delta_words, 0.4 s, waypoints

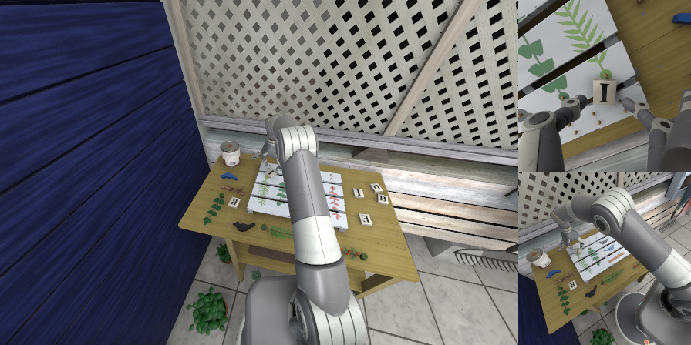R 73 705 742, 0 100 0, -72 0 70, 61, tips 0 -43 176, 30 125 157, 0 41 178, -30 125 157. Base. Camera 811, 0 71 70, 100 0 0

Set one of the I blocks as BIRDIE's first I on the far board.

R down 24 tipaway 0 open 1t500500500i500500500m500500500r500500500 B501500500
